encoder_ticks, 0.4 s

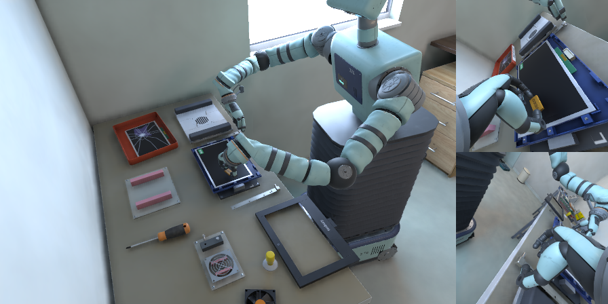R joints 63 49 -45 90 126 -87 -32, 516 -118 26, -1 5 -100, -16 99 5, 23, tips 14 15 90, 14 64 92, 5 36 62. L joints 62 37 -25 76 100 -90 -8, 625 147 46, 2 -2 -100, -44 90 -2, 15, tips 14 -20 91, 15 -57 92, 5 -36 58. Torso joints 174. Base. Camera 747 937 797, -12 -76 -64, -97 23 -8
2760,2607,1537,3069,3482,1062,1686,23,14,15,90,14,64,92,5,36,62,2750,2474,1759,2911,3183,1025,1961,15,14,-20,91,15,-57,92,5,-36,58,174,0,0,2048

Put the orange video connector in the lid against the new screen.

2760,2607,1537,3069,3481,1062,1686,23,14,15,91,14,64,92,5,36,62,2746,2429,1698,3024,3229,983,1979,11,15,-22,90,15,-54,91,5,-36,58,174,0,0,2048
